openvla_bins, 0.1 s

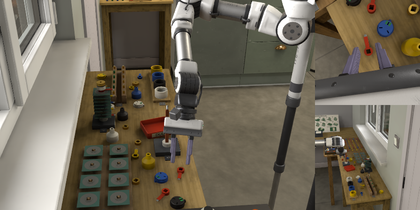R 68 161 1150, -9 100 -1, -98 -9 17, 34. Base. Camera 737, 0 -88 -48

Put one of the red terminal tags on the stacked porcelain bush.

129 133 131 128 128 128 78 128 128 128
